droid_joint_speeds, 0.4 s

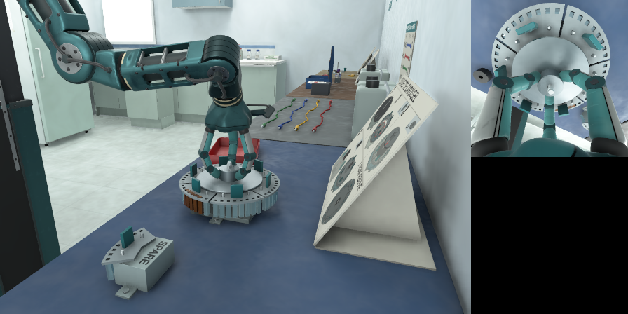R joints -15 22 75 40 -97 93, 471 178 84, 0 0 -100, 29 -96 0, 37, tips 0 -25 152, 24 14 152, -23 13 152. Torso joints 835. Camera 797 -429 350, -43 84 -33, 89 45 0

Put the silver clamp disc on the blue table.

[0.02, 0.04, 0.39, 0.05, -0.30, 0.30, 0.85, 0.000, 0.006, -0.004, -0.005, -0.003, -0.004, 0.007, -0.004, -0.006, 0.000]
